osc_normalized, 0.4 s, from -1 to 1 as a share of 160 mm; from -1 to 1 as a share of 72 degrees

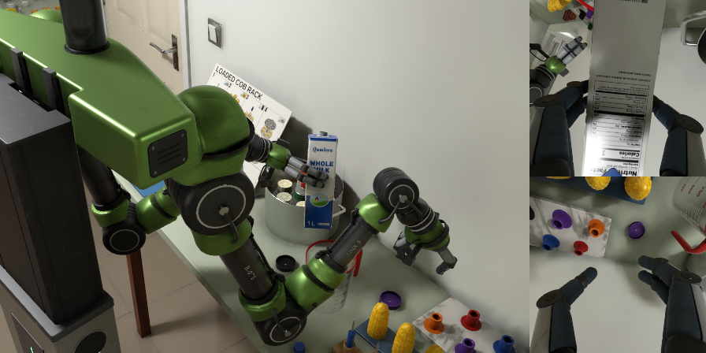R 524 -421 1065, 34 6 -94, -17 98 0, 58, tips 0 -38 146, 12 36 147, -12 37 146. L 534 -113 1133, 45 -83 -31, 73 55 -40, 62, tips 0 42 145, 12 -37 147, -12 -37 147. Base. Camera -380 -765 1902, 61 55 -57, 69 -72 3

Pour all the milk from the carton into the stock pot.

[0.000, 0.000, 0.000, 0.000, 0.000, 0.000, 0.08, 0.000, 0.000, 0.000, 0.000, 0.000, 0.000, 0.000, 0.000, 0.000, 0.298, -0.049, -0.218, -0.102, 0.120, 0.080, 0.26, 0.000, 0.000, 0.000, 0.000, 0.000, 0.000, 0.000, 0.000, 0.000, 0.000, 0.000, 0.000]
